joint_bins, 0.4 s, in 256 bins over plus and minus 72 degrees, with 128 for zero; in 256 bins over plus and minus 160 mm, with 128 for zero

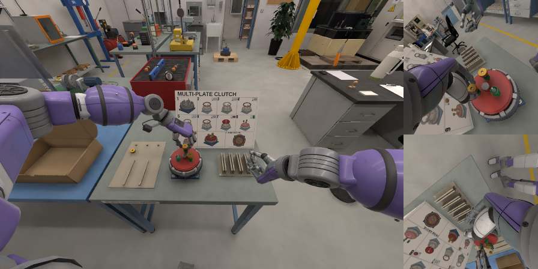R joints 89 57 -108 128 49 -44 -125, 411 -91 1021, 75 57 -32, -36 -6 -93, 14, tips 14 23 124, 24 50 125, 7 52 125, -10 43 56. L joints 91 55 -105 91 118 -45 -58, 443 185 983, 0 1 -100, -21 98 1, 18, tips 16 -30 124, 24 -63 125, 6 -63 124, -11 -43 56. Torso joints 540. Base. Head 14 45. Camera 83 20 1437, 69 17 -70, 24 -97 0

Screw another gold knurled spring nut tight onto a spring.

128 128 128 129 128 128 128 36 128 128 128 128 128 128 128 128 128 128 128 128 125 100 136 87 137 67 49 9 127 128 127 128 128 128 128 128 128 128 128 128 127 128 128 128 128 128
